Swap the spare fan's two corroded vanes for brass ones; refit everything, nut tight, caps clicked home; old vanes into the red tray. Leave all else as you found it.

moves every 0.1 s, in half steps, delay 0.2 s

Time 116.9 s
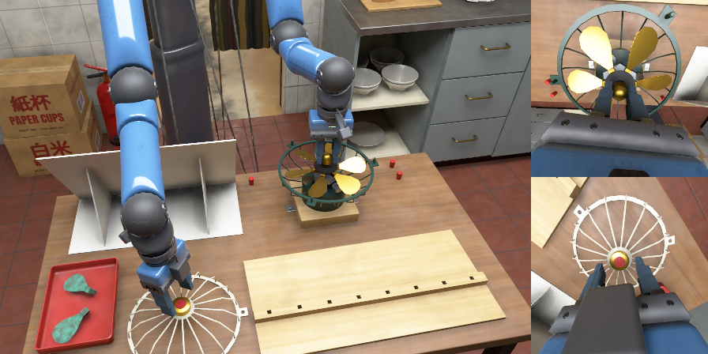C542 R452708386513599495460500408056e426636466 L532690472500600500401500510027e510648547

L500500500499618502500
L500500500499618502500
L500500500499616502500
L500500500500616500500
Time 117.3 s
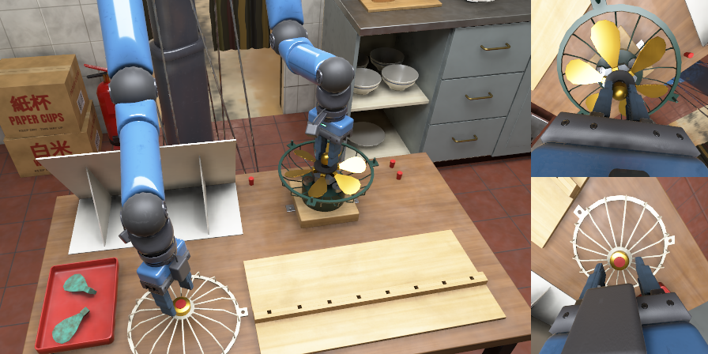C542 R452708386513599495460500408056e426636466 L532690472500600500445500583027e510648548

L500500500500618500500
L501500498499618502500
L501500498499618502500
L501500498497618500500
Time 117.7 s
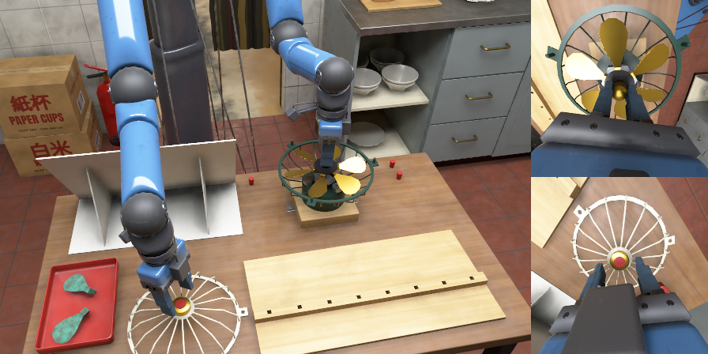C542 R452708386513599495460500408056e426636466 L532690473500600500531500595027e510648548

L501500498497616500500
L501500498499616502500
L501500498499618502500
L500500497497618500500
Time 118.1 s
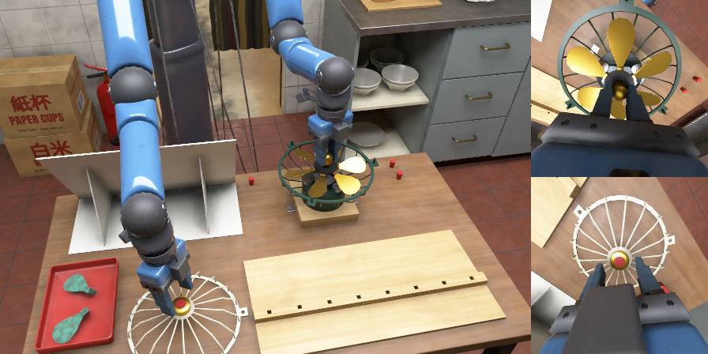C542 R452708386513599495460500408056e426636466 L532690473500600500593500536027e510648548

L500500497497618500500
L498500499499618502500
L498500499499618502500
L498500499499618502500
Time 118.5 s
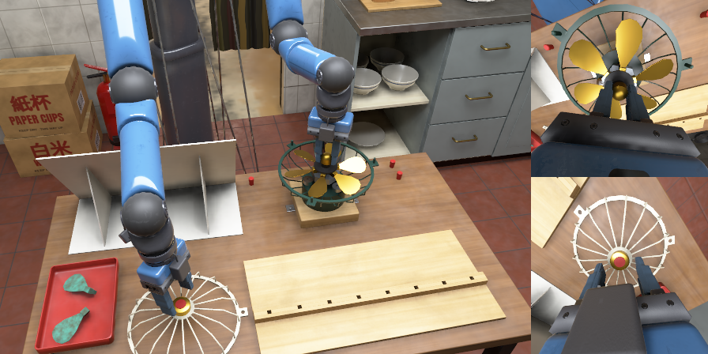C542 R452708386513599495460500408056e426636466 L532690473500600500586500449027e510648548

L498500499499616502500
L498500499499618502500
L498500499499618502500
L498500499500616500500
